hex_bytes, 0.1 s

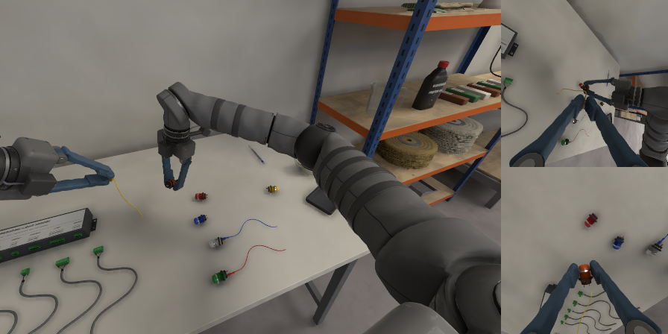R -231 453 502, -25 97 -2, 80 20 -56, 23. L -325 323 378, 31 67 67, 66 -66 36, 3. Camera 589, 0 62 78, 100 0 0

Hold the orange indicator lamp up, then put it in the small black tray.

7F68547C27D77AD8DBFFF800800800800800800FFF
